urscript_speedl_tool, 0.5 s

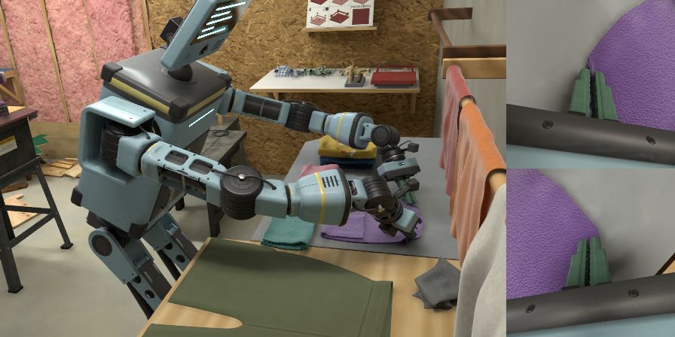R 361 653 1096, 53 75 38, 59 -1 -80, 2. L 419 653 1287, 22 75 -62, -94 0 -33, 5. Base. Camera 1512, -3 38 93, 100 7 0

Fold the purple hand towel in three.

speedl(in_tool([-0.001, -0.002, -0.001, 0.01, 0.01, -0.01]), a=5) # right
rq_move(255) # right
speedl(in_tool([-0.002, 0.004, 0.001, 0.00, 0.00, 0.00]), a=5) # left
rq_move(241) # left
set_base([0.000, 0.000, 0.000])
